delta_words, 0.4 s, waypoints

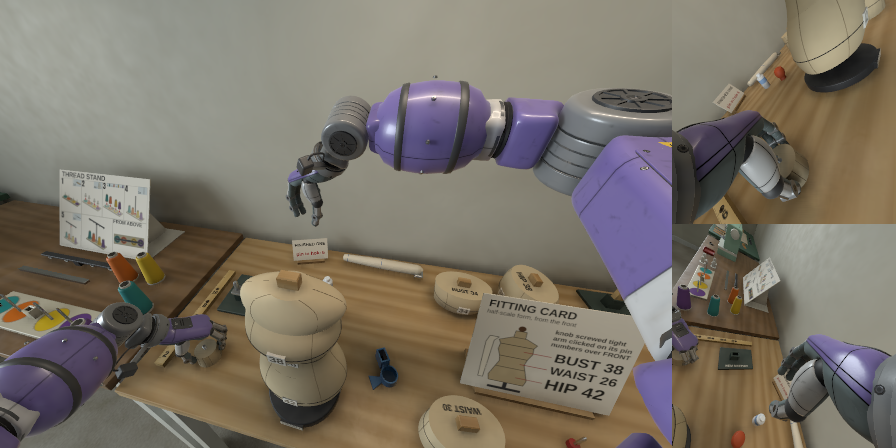R -63 283 439, 0 100 0, -67 0 74, 40, tips 15 20 124, 24 74 125, 6 75 125, -10 40 66. L -330 617 317, 2 100 1, -79 2 -61, 50, tips 15 -14 125, 24 -79 125, 7 -79 125, -10 -40 66. Base. Camera 646, 0 57 82, 100 0 0

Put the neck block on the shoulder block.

R right 0 close 1t499500500m501500500r500500500 L up 7 tipaway 0 close 18t502473494i499513498m499512497r500500495 B500500500
